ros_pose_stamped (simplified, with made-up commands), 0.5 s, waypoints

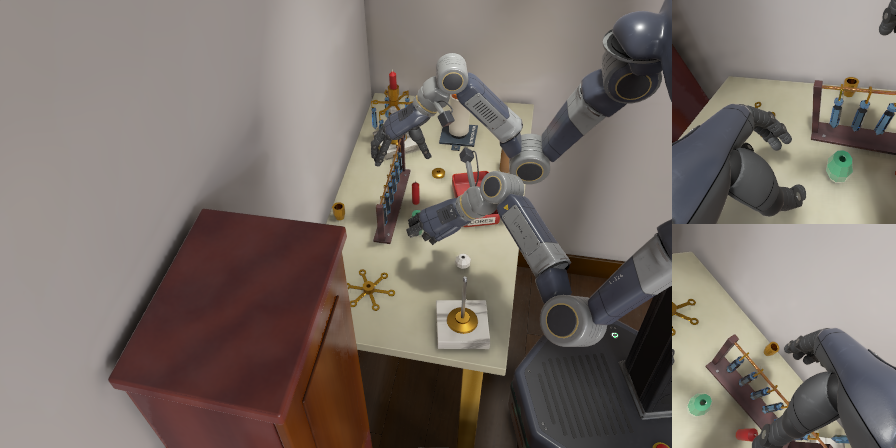R 540 -275 206, 0 0 -100, 100 0 0, 96, tips 15 -12 123, 21 106 124, 4 106 125, -13 107 122, -28 104 102. L 499 -145 105, 12 -46 -88, -97 -26 0, 50, tips 15 -14 124, 24 -79 125, 7 -80 125, -10 -40 66, -21 -39 60. Base. Camera 645 855 1215, 5 -68 -73, -99 5 -11
right_pose: {position: {x: 0.5403, y: -0.2751, z: 0.2064}, orientation: {x: -0.707, y: -0.707, z: 0.000, w: 0.000}}
right_gripper: {position: 0.0960}
right_thumb: {thumb_x: 0.0149, thumb_y: -0.0120, thumb_z: 0.1231}
right_index: {index_x: 0.0211, index_y: 0.1056, index_z: 0.1242}
right_middle: {middle_x: 0.0039, middle_y: 0.1063, middle_z: 0.1253}
right_ring: {ring_x: -0.0125, ring_y: 0.1067, ring_z: 0.1216}
right_little: {little_x: -0.0282, little_y: 0.1044, little_z: 0.1022}
left_pose: {position: {x: 0.4985, y: -0.1445, z: 0.1045}, orientation: {x: 0.769, y: -0.589, z: 0.197, w: 0.152}}
left_gripper: {position: 0.0500}
left_thumb: {thumb_x: 0.0150, thumb_y: -0.0143, thumb_z: 0.1244}
left_index: {index_x: 0.0239, index_y: -0.0791, index_z: 0.1253}
left_middle: {middle_x: 0.0066, middle_y: -0.0796, middle_z: 0.1253}
left_ring: {ring_x: -0.0095, ring_y: -0.0405, ring_z: 0.0657}
left_little: {little_x: -0.0209, little_y: -0.0393, little_z: 0.0596}
base: {forward: 0.0000, left: 0.0000, turn_left: 0.000}

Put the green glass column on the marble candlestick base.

right_pose: {position: {x: 0.5402, y: -0.2755, z: 0.2060}, orientation: {x: -0.707, y: -0.707, z: 0.000, w: 0.001}}
left_pose: {position: {x: 0.5031, y: -0.1889, z: 0.0874}, orientation: {x: 0.768, y: -0.566, z: 0.242, w: 0.179}}
left_gripper: {position: 0.0502}
left_thumb: {thumb_x: 0.0151, thumb_y: -0.0140, thumb_z: 0.1244}
left_index: {index_x: 0.0239, index_y: -0.0797, index_z: 0.1255}
left_middle: {middle_x: 0.0068, middle_y: -0.0793, middle_z: 0.1254}
left_ring: {ring_x: -0.0096, ring_y: -0.0406, ring_z: 0.0663}
left_little: {little_x: -0.0207, little_y: -0.0393, little_z: 0.0595}
base: {forward: 0.0001, left: 0.0000, turn_left: 0.000}
